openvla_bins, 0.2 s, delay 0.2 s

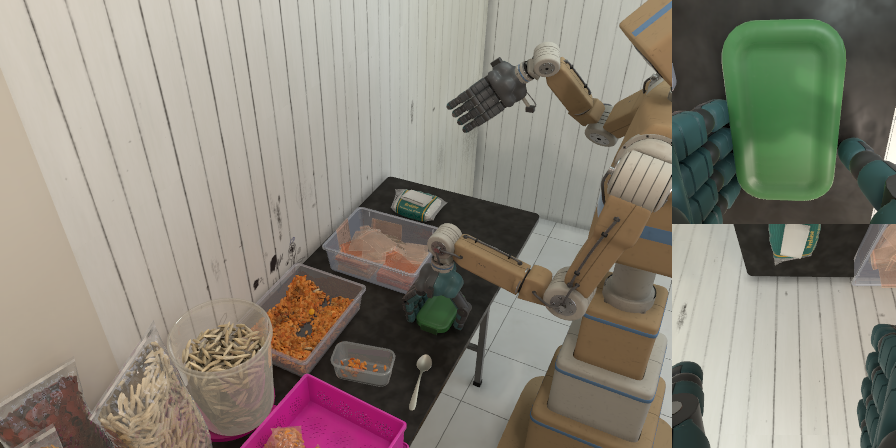R 426 -375 1922, -61 32 72, -52 52 -68, 156, tips 0 -96 181, 43 93 184, 14 93 184, -14 93 184, -43 93 184. L 287 255 1766, 2 79 61, 86 30 -42, 102, tips 0 68 180, 43 -59 184, 14 -59 184, -14 -59 184, -43 -59 184. Camera 2031, -6 -81 -58

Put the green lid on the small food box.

128 128 128 128 128 128 255 128 128 128 128 128 128 128 128 128 128 128 128 128 128 128 128 128 128 128 128 128 132 128 126 128 128 129 128 128 129 128 128 129 128 128 129 128
